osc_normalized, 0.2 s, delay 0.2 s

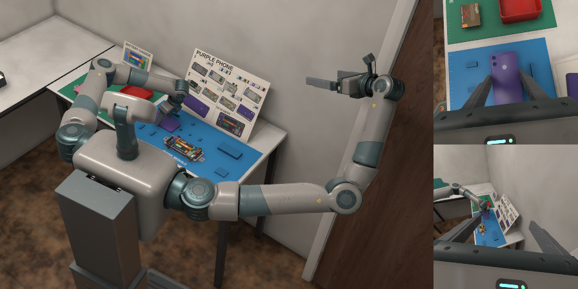R 591 -429 594, 44 78 -44, 83 -54 -13, 128. L 673 276 19, 7 42 -90, 99 -15 0, 74. Base. Camera -727 -650 1537, 64 29 -71, 46 -89 5

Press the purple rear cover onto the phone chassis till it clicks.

[0.000, 0.000, 0.000, 0.000, 0.000, 0.000, -1.00, -0.003, -0.007, 0.086, 0.000, 0.000, -0.048, -0.03, 0.000, 0.000, 0.000]
